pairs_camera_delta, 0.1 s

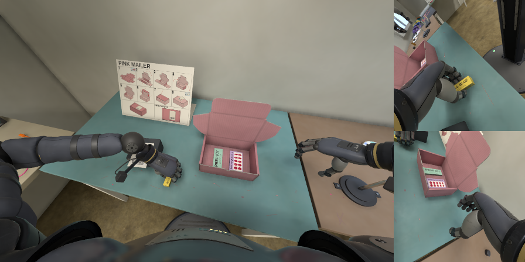R 375 108 434, 0 61 79, -56 -65 51, 61, tips 15 8 124, 21 85 126, 4 85 125, -13 85 121, -28 87 109. L -115 196 552, 0 62 79, -95 -25 19, 22, tips 15 -26 125, 21 -64 125, 4 -62 126, -13 -63 121, -28 -63 109. Base. Head 2 52. Camera 1373, 0 -62 -79

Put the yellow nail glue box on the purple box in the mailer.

R: position x=+0 y=+0 z=+0 grip=-1 thumb thumb_x=+0 thumb_y=+0 thumb_z=+0 index index_x=+0 index_y=+0 index_z=+0 middle middle_x=+0 middle_y=+0 middle_z=+0 ring ring_x=+0 ring_y=+0 ring_z=+0 little little_x=+0 little_y=+1 little_z=+0 | L: position x=+0 y=+0 z=+0 grip=-2 thumb thumb_x=+0 thumb_y=+0 thumb_z=-1 index index_x=+0 index_y=+5 index_z=+0 middle middle_x=+0 middle_y=+1 middle_z=-1 ring ring_x=+0 ring_y=+5 ring_z=+0 little little_x=+0 little_y=+5 little_z=+0 | base forward=+0 left=+0 turn_left=+0.0 | head pan=-0.1 tilt=+0.0
